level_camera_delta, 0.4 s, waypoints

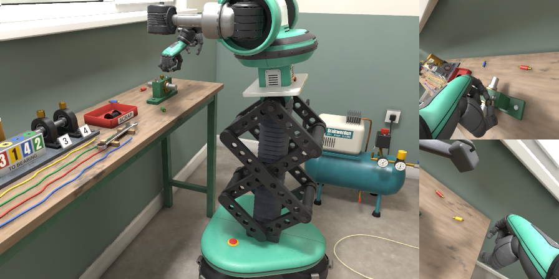R -76 270 1680, -6 100 3, -93 -6 36, 17, tips 15 24 125, 15 69 125, 6 44 75, -10 40 66, -21 39 60. L -164 325 1455, 0 100 0, 89 0 45, 5, tips 18 -32 106, 18 -60 108, 6 -45 65, -10 -42 58, -22 -41 52. Base. Camera 1227, 0 40 92, 100 -1 0

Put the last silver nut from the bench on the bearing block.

R500500500500500500501t500500499i500500500m500500500r500500500l500500500 L481510495500500500495t500497499i501504498m500500500r500500500l500500500 B500500500
